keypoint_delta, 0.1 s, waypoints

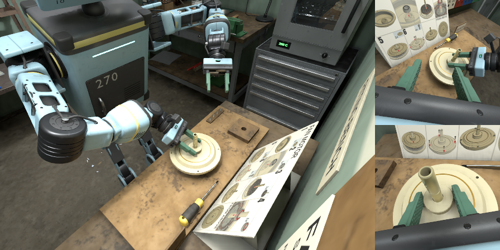R 18 601 504, 77 58 -27, -33 0 -95, 52. L 107 447 660, -3 50 -87, -100 -1 3, 58. Base. Camera 694, -1 69 72, 100 2 0

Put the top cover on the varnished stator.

R500503501498499489504498508 L500499499500501500500501500 B500500500
